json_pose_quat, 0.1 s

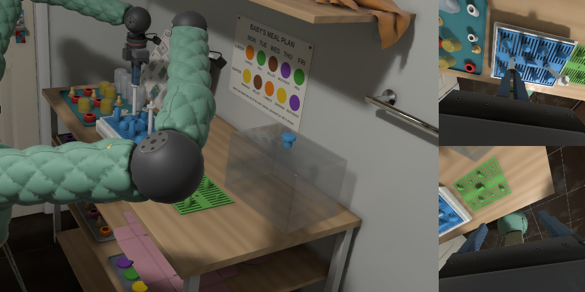R 600 -130 313, 0 0 -100, 0 -100 0, 110. L 576 396 214, 0 1 -100, 22 -98 -1, 8. Camera 256 -1306 798, 33 85 -42, 94 -31 10
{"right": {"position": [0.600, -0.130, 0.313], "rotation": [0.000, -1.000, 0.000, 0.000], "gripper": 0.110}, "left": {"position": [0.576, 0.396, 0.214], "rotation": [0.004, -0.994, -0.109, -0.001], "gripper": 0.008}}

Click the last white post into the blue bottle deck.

{"right": {"position": [0.600, -0.129, 0.313]}, "left": {"position": [0.573, 0.389, 0.206], "rotation": [0.002, -0.994, -0.109, -0.001], "gripper": 0.000}}
